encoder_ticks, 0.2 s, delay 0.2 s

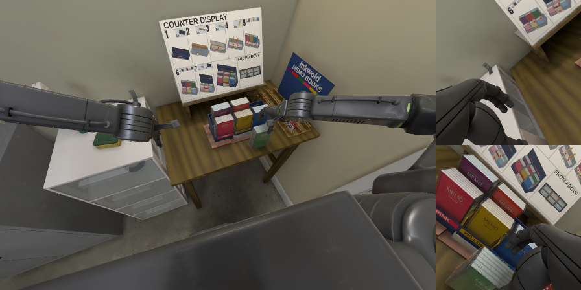R joints 103 78 -125 124 44 -48 65, 464 -310 117, 0 0 -100, 100 2 0, 61, tips 13 3 104, 20 77 106, 5 77 105, -8 34 55, -18 33 50. L joints 119 28 -130 128 58 -68 118, 460 97 179, 0 0 -100, -98 -17 0, 48, tips 13 -9 105, 20 -69 106, 6 -69 106, -8 -34 55, -18 -33 50. Torso joints 766. Base. Head -15 57. Camera 121 -20 592, 53 -14 -84, -26 -97 0
3224,2932,621,3460,2546,1499,2788,61,13,3,104,20,77,106,5,77,105,-8,34,55,-18,33,50,3406,2369,574,3502,2705,1277,3388,48,13,-9,105,20,-69,106,6,-69,106,-8,-34,55,-18,-33,50,766,0,0,2048,1876,2695

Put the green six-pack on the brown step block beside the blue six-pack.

3172,2910,615,3435,2492,1531,2832,29,13,18,104,20,63,106,5,62,105,-8,34,55,-18,33,50,3406,2370,574,3502,2705,1277,3388,48,13,-9,105,20,-69,106,6,-69,106,-8,-34,56,-17,-33,50,766,0,0,2048,1877,2695
